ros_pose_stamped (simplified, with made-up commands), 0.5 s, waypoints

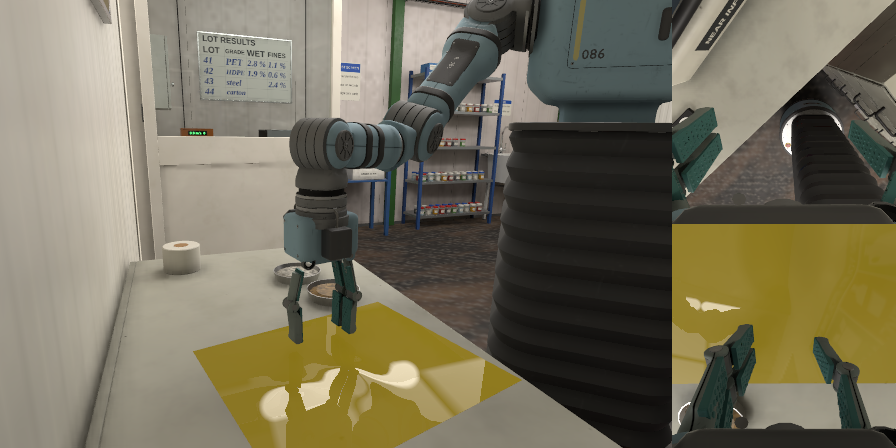R 470 -359 27, -1 0 -100, 83 -56 -1, 60. L 552 212 200, 0 0 -100, 0 -100 0, 120. Camera 931 -146 275, -90 -38 -22, -39 92 2
right_pose: {position: {x: 0.4703, y: -0.3592, z: 0.0273}, orientation: {x: -0.884, y: -0.468, z: 0.003, w: 0.002}}
right_gripper: {position: 0.0602}
left_pose: {position: {x: 0.5520, y: 0.2116, z: 0.1997}, orientation: {x: -1.000, y: 0.000, z: 0.000, w: 0.001}}
left_gripper: {position: 0.1200}

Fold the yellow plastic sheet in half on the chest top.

right_pose: {position: {x: 0.5032, y: -0.3091, z: 0.0241}, orientation: {x: -0.885, y: -0.465, z: 0.001, w: 0.002}}
left_pose: {position: {x: 0.5522, y: 0.2118, z: 0.1994}, orientation: {x: -1.000, y: 0.000, z: 0.000, w: 0.000}}
